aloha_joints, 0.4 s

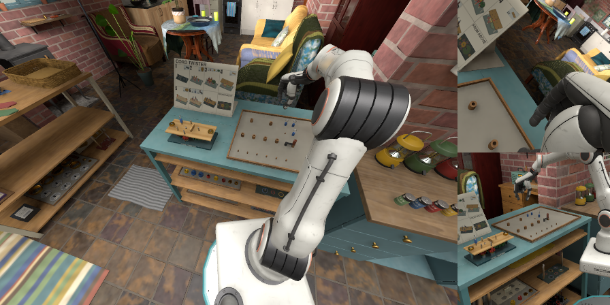R joints 27 20 85 18 54 -66, 704 -212 177, 5 2 -100, 99 15 5, 24, tips 21 35 176, 22 98 178, 9 62 105, -14 57 93, -30 55 84. Torso joints 434. Base. Head -6 51. Camera 17 148 645, 62 -6 -78, -10 -100 0
[0.473, 0.342, 1.480, 0.310, 0.939, -1.156, 0.18, 0.021, 0.035, 0.176, 0.022, 0.098, 0.178, 0.009, 0.062, 0.105, -0.014, 0.057, 0.093, -0.030, 0.055, 0.084, 0.434, 0.000, 0.000, 0.000, -0.100, 0.896]

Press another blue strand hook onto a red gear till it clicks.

[0.535, 0.418, 1.509, 0.346, 0.777, -1.082, 0.18, 0.021, 0.034, 0.176, 0.021, 0.098, 0.178, 0.009, 0.062, 0.104, -0.014, 0.057, 0.093, -0.030, 0.055, 0.084, 0.434, 0.000, 0.000, 0.000, -0.101, 0.895]
